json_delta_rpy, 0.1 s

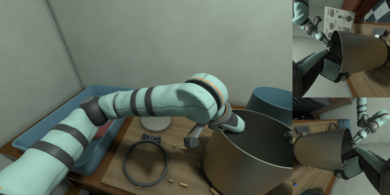R 455 -305 1052, 55 0 -83, 1 100 1, 22, tips 13 23 104, 17 57 105, 3 56 105. L 458 -116 1054, 55 0 -84, 1 100 1, 22, tips 13 -22 104, 18 -57 105, 4 -57 105. Base. Camera 182 22 1334, 79 24 -56, 26 -96 -5

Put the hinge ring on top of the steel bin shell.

{"right": {"position": {"x": 0.2, "y": -0.3, "z": 12.2}}, "left": {"position": {"x": -0.1, "y": 0.5, "z": 12.3}, "grip": 0.36, "thumb": {"thumb_x": 0.0, "thumb_y": 5.8, "thumb_z": 0.0}, "index": {"index_x": -0.2, "index_y": -5.8, "index_z": -0.6}, "middle": {"middle_x": 0.0, "middle_y": -5.9, "middle_z": 0.0}}}
